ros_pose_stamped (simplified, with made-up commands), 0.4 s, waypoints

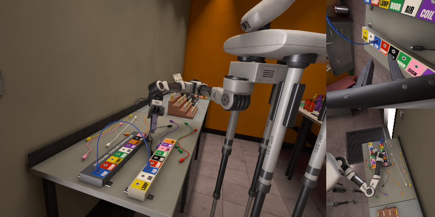R 625 11 147, 12 69 -72, 5 -73 -69, 32. Base. Camera 741 717 449, -20 -94 -27, -98 19 8
pose: {position: {x: 0.6250, y: 0.0111, z: 0.1469}, orientation: {x: -0.927, y: -0.002, z: -0.067, w: 0.370}}
gripper: {position: 0.0320}
base: {forward: 0.0000, left: 0.0000, turn_left: 0.000}

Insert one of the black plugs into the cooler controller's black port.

pose: {position: {x: 0.6203, y: -0.0162, z: 0.1394}, orientation: {x: -0.898, y: 0.204, z: 0.030, w: 0.388}}
base: {forward: -0.0001, left: 0.0000, turn_left: 0.000}
